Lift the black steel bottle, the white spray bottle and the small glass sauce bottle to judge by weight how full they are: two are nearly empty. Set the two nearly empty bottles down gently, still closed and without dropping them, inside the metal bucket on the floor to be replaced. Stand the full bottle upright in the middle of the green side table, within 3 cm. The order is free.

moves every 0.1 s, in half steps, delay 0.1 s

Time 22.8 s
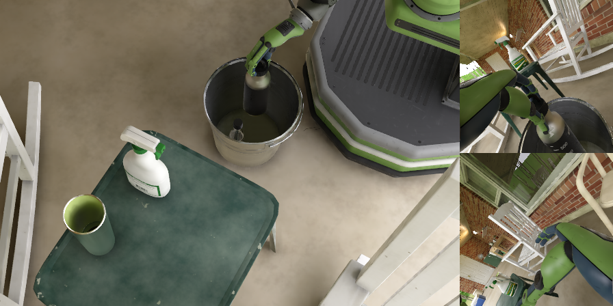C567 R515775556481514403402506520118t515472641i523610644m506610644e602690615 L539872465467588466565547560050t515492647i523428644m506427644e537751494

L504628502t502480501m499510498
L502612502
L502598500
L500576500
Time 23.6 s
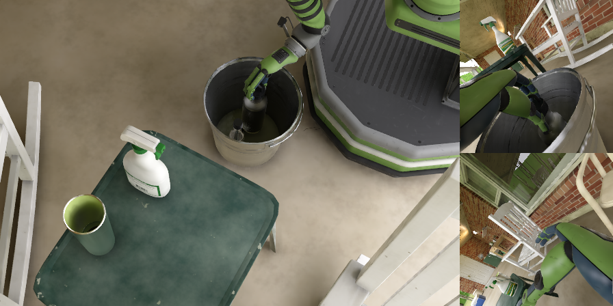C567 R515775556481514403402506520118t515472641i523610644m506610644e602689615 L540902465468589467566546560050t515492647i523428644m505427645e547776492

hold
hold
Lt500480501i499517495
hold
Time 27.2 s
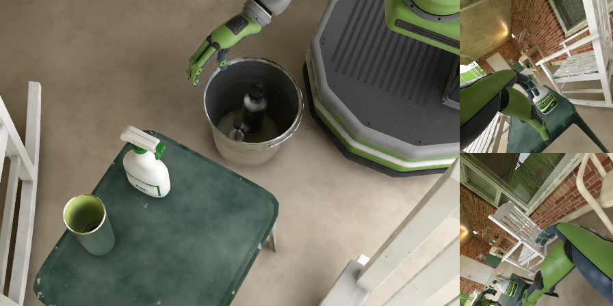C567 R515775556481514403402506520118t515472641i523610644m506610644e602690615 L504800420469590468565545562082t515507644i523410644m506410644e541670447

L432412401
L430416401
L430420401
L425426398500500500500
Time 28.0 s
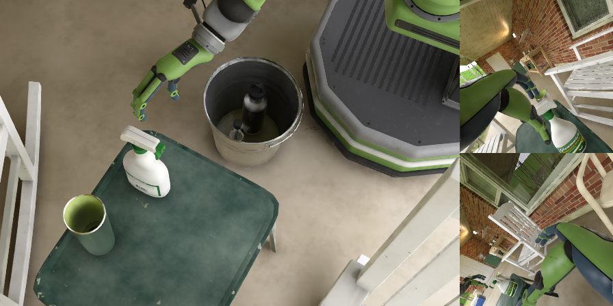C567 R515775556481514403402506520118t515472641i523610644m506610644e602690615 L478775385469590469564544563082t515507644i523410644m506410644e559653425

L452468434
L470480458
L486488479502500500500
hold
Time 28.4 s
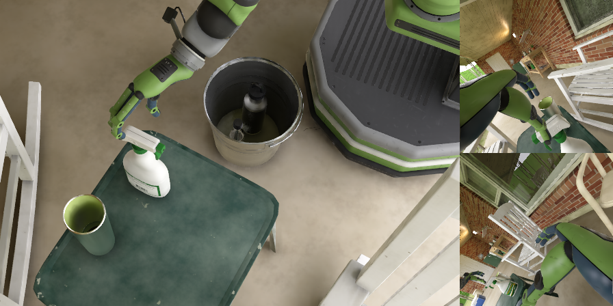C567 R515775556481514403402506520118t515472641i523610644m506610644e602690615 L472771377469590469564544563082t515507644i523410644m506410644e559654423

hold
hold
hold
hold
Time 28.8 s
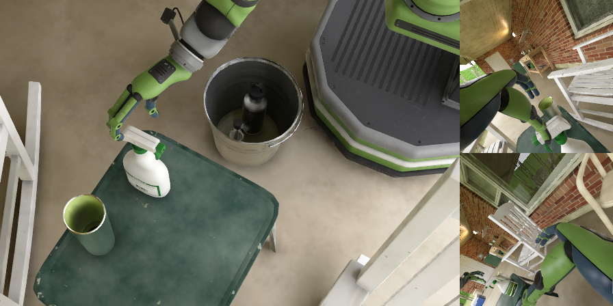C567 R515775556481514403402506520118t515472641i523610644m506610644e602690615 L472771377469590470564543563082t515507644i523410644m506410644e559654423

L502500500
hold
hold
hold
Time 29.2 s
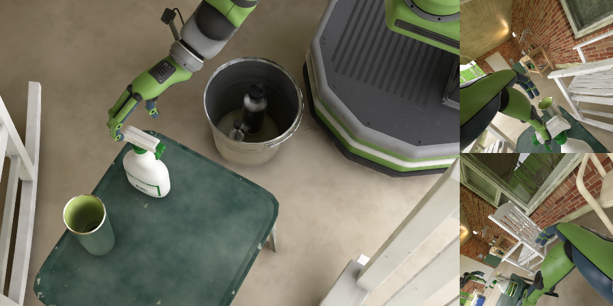C567 R515775556481514403402506520118t515472641i523610644m506610644e602690615 L472771376469590470564543563082t515507644i523410644m506410644e559654423

hold
L502526502t500496501i500505500m500505500
L500554502
L500586502t500496501i500505500m500505500
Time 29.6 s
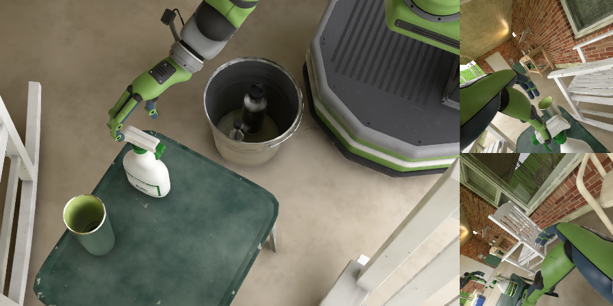C567 R515775556481514403402506520118t515472641i523610644m506610644e602690615 L472774377469590470564543563076t515505644i523414644m506414644e557656423

L500596500t500496501i500505500m500505500
L502598500i500505500m500505500
L502590500t500496500i500505499m500506499
L502576502i500505500m500506499
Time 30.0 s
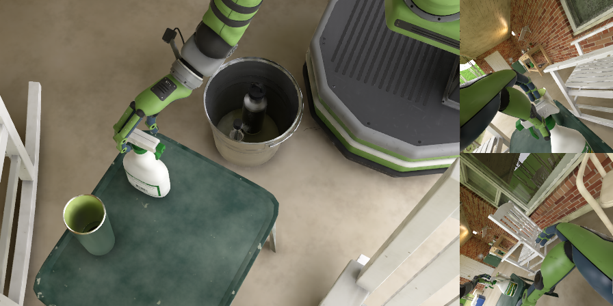C567 R515775556481514403402506520118t515472641i523610644m506610644e602690615 L471789376469590470564543563067t515501645i523420644m506419644e549664424

L502558500t500496500i500505500m500505500
L502536500t499495500i500505500m500505500
L502516500t499495501i500505500m500505500
Lt500495501i500505500m500505500
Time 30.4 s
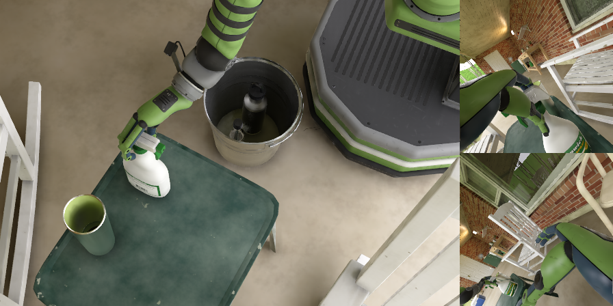C567 R515775556481514403402506520118t515472641i523610644m506610644e602690615 L471798376469590470564543563053t515494646i523426644m506426644e542672424

Lt500495500i500505500m500505500
Lt500496500i500505500m500505500
Lt500496500i500505500m500505500
Lt500495500i500505500m500505500
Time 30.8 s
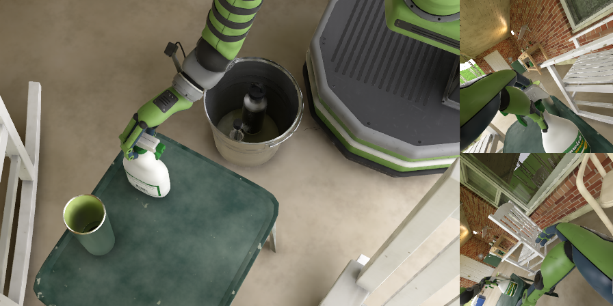C567 R515775556481514403402506520118t515472641i523610644m506610644e602690615 L471799377469590470564543563041t515488646i523432644m506433644e541673424

Lt500495500i500499500m500505500
Lt500499500i500501500m500501500
Lt500490501i499508498m500503498
Lt501478501i498516495m500507497
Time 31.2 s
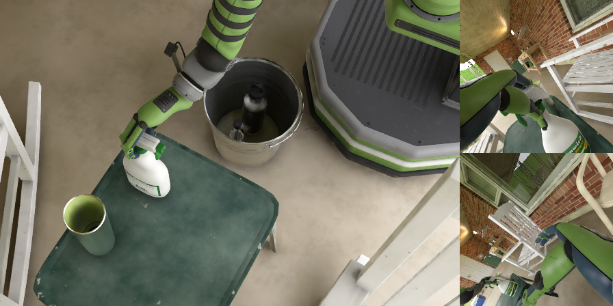C567 R515775556481514403402506520118t515472641i523610644m506610644e602690615 L471799377469590470564543563037t515486646i523433644m506435644e541673423

Lt501469500i498519493m500510496
Lt501472499
Lt501472499i498519494m500511496
Li497519494
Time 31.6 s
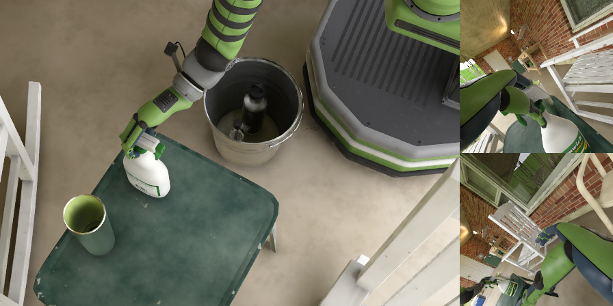C567 R515775556481514403402506520118t515472641i523610644m506610644e602690615 L471799377469590470564543564031t515481648i524436643m506436644e541673423

hold
hold
hold
L502498498
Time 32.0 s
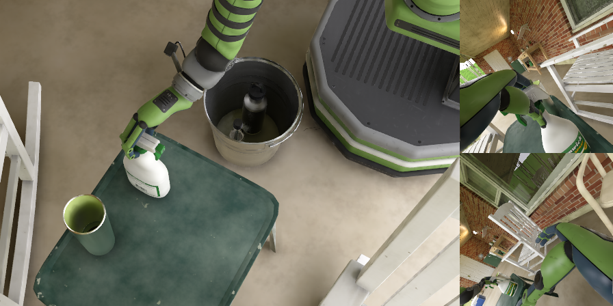C567 R515775556481514403402506520118t515472641i523610644m506610644e602690615 L471799377469590470564543564030t514481648i523436643m506436644e542673423

Lt503473499
hold
hold
L502484500
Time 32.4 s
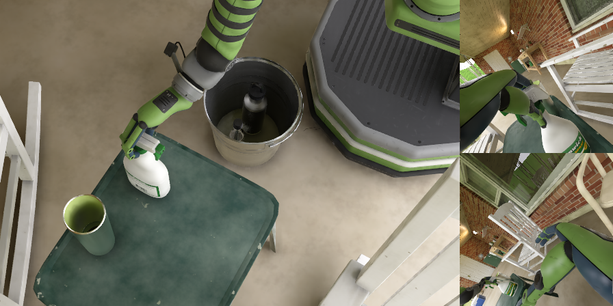C567 R515775556481514403402506520118t515472641i523610644m506610644e602690615 L471799377469590470564543564030t514481648i523436643m506436644e542673423

L502470500
L502452500498500502500
L500436500
L502430502t504472498i497517494
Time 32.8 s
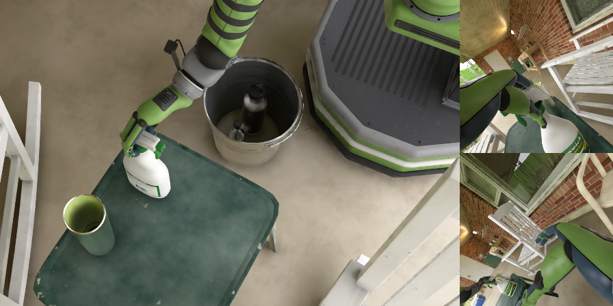C567 R515775556481514403402506520118t515472641i523610644m506610644e602689615 L472794376469590470564543563030t514482648i523437644m506437644e544669423

L502436502
L502454502
hold
hold
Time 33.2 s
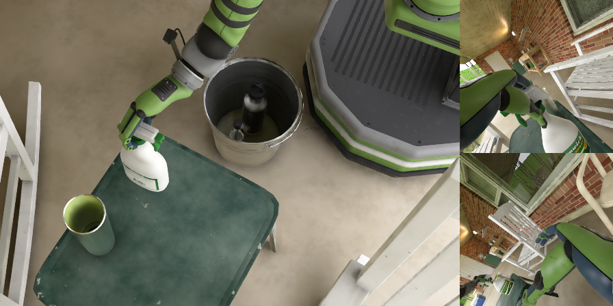C567 R515775556481514403402506520118t515472641i523610644m506610644e602690615 L471786376469590470564543563031t515482648i523436644m506437644e549664424

hold
hold
hold
hold
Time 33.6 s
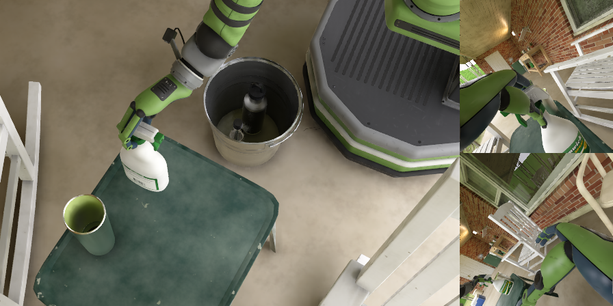C567 R515775556481514403402506520118t515472641i523610644m506610644e602690615 L471786376469590470564543563031t515482648i523436644m506437644e549663424

L502492504
hold
hold
hold
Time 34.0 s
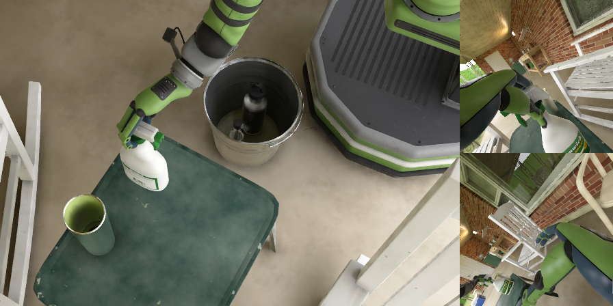C567 R515775556481514403402506520118t515472641i523610644m506610644e602690615 L471786377469590470564543563031t515482648i523436644m506437644e549663424

hold
L510498473
L517502440
L528506401
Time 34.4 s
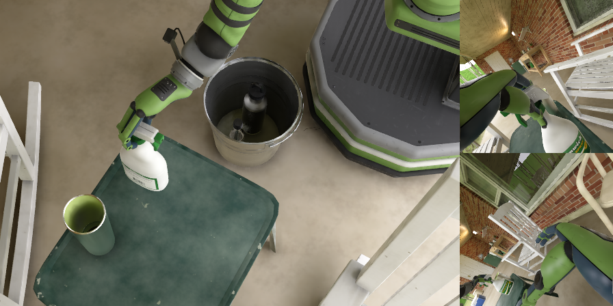C567 R515775556481514403402506520118t515472641i523610644m506610644e602690615 L472786375469590470564543563031t515482648i523436644m506437644e549664424

L532508381
L534510373
L534512373t502472499i498517494m500509497
L531516387
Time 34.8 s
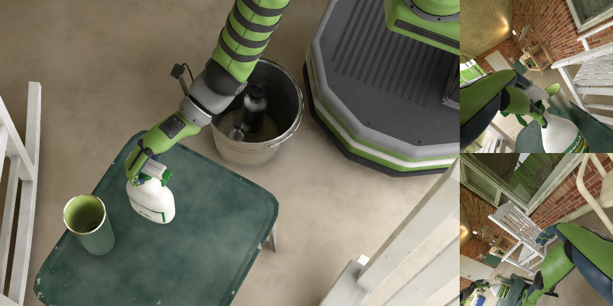C567 R515775556481514403402506520118t515472641i523610644m506610644e602689615 L476789356469590470564543563031t515482648i523436644m506437644e550666414

L526518406
L519524438
L513530465
L507530487
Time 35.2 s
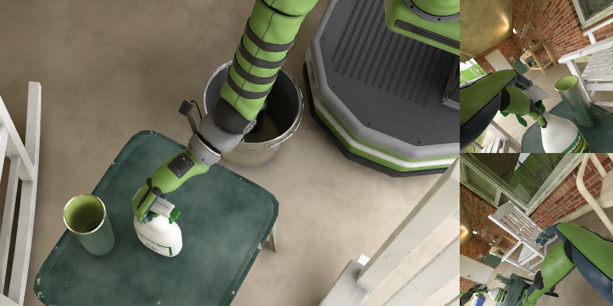C567 R515775556481514403402506520118t515472641i523610644m506610644e602690616 L480794341469590470564543563030t515481648i523436644m506436644e550672405

L504526498
L502512500
hold
hold
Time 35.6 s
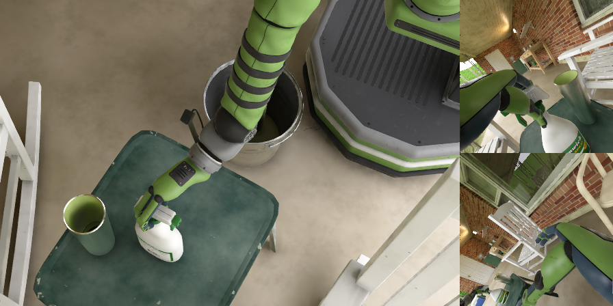C567 R515775556481514403402506520118t515472641i523610644m506610644e602690616 L480798340469590470564543563030t515481648i523436644m506436644e547676403

hold
L502500500t501487500i499509497m500505498
Lt500501500i500501500m500501500
L502498500i500499500m500499500
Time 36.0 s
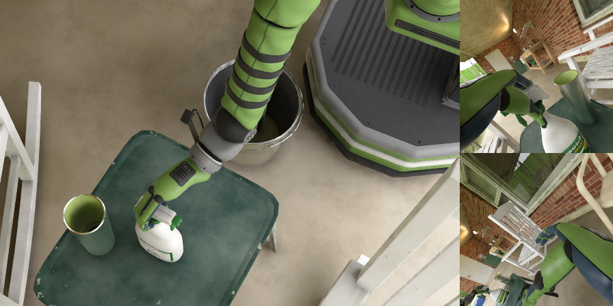C567 R515775556481514403402506520118t515472641i523610644m506610644e602690615 L480798339469590470564543563031t515482648i523436644m506436644e547676403

L502498502t500501500i500499500m500498500
Lt500501500i500498500m500498500
L502494502t500502500i500498500m500498500
L502482502t500510499i499491499m500490499
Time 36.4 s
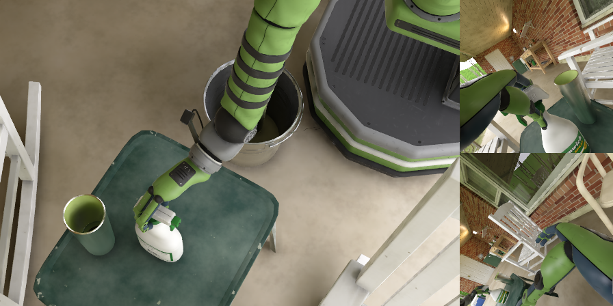C567 R515775556481514403402506520118t515472641i523610644m506610644e602690615 L480798339469590470564543563037t515485648i523432644m506433645e547676403

L502464502t500516498i499484499m500486499
L502438502t500519496i499478498m500483499
L506416505t500518496i500483500m500484500
L513398515496502502500t500515500i501486501m500484500
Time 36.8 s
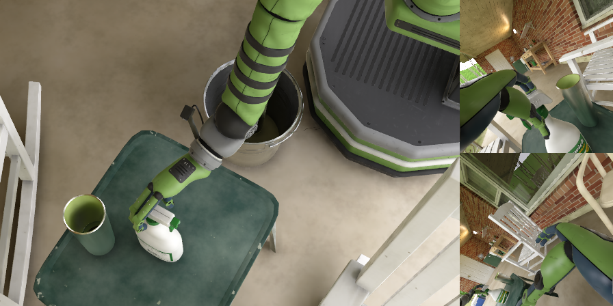C567 R515775556481514403402506520118t515472641i523610644m506610644e602690615 L480791340469590470564544563079t515505644i522409643m506414644e551670404

L526390526494504504500t501512501i501488501m500484500
L539396539493506507500t500512498i500491500m500488500
L550408550493508509500
L554424552493508509500
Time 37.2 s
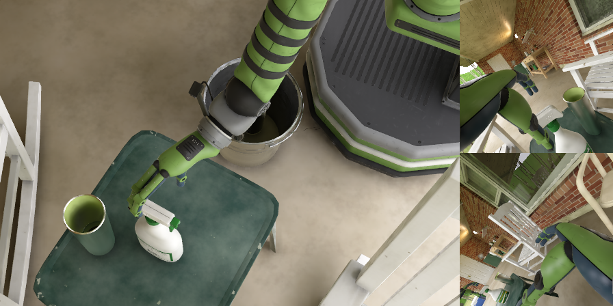C567 R515775556481514403402506520118t515472641i523610644m506610644e602690615 L484775344466588468564547560107t515519644i523398644m506397644e560660407

L554434544493506509500
L548442524495504506500
L539450511496504504500
L524466500
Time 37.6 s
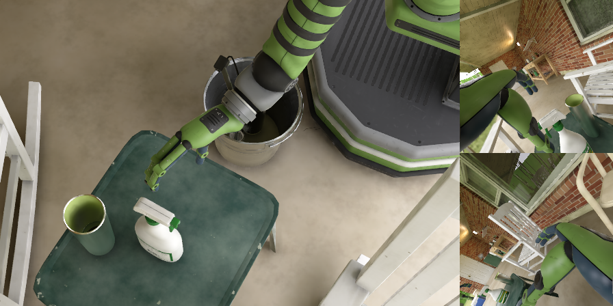C567 R515775556481514403402506520118t515472641i523610644m506610644e602690615 L493763350460585465564553556110t515522643i523397644m506396644e574649408

L514482499
hold
hold
hold
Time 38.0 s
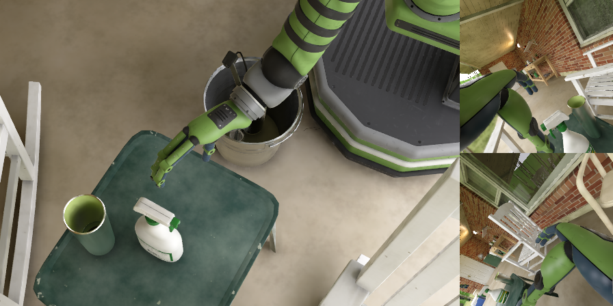C567 R515775556481514403402506520118t515472641i523610644m506610644e602690615 L494761350460585465564553555110t515522643i523397644m506396644e577647408

hold
hold
hold
hold
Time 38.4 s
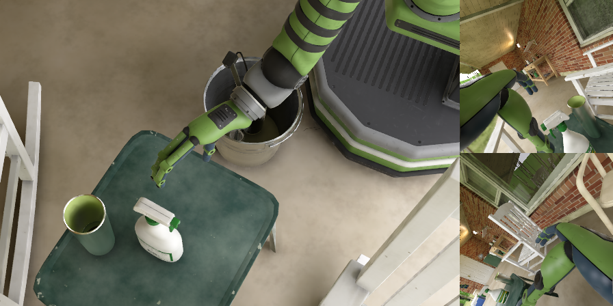C567 R515775556481514403402506520118t515472641i523610644m506610644e602690615 L495762350460585466564553555110t515522643i523397644m506396644e577647408

hold
hold
hold
hold
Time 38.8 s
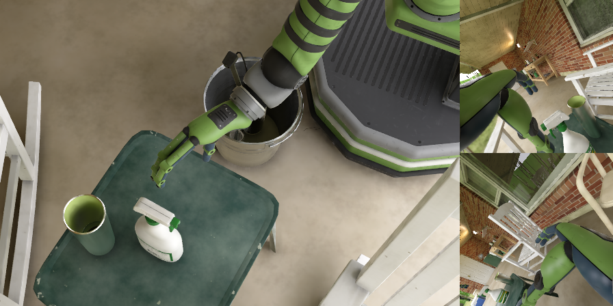C567 R515775556481514403402506520118t515472641i523610644m506610644e602690615 L495762350460585466564553555110t515522643i523397644m506396644e577647408

hold
hold
hold
hold
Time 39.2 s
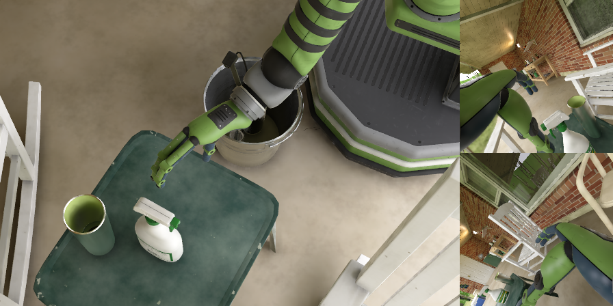C567 R515775556481514403402506520118t515472641i523610644m506610644e602690615 L494762350460585466564553555110t515522643i523397644m506396644e577647408

done
